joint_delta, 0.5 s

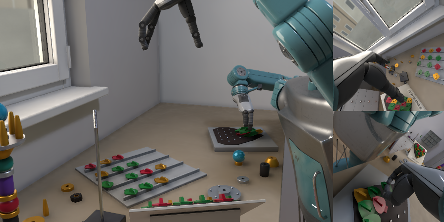R joints 121 130 -87 137 133 -93 -66, 240 -363 59, -10 7 -99, 15 99 5, 0, tips 18 36 106, 20 53 108, 6 45 62. L joints 159 16 -80 66 94 -105 52, 561 87 416, 0 0 -100, -100 0 0, 96, tips 15 12 123, 21 -106 124, 4 -106 125. Torso joints 82. Base. Camera 618 846 464, -5 -96 -26, -100 6 -1

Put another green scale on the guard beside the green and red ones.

R499511473507472520475501t501505497i501495497m500500500 B500500500
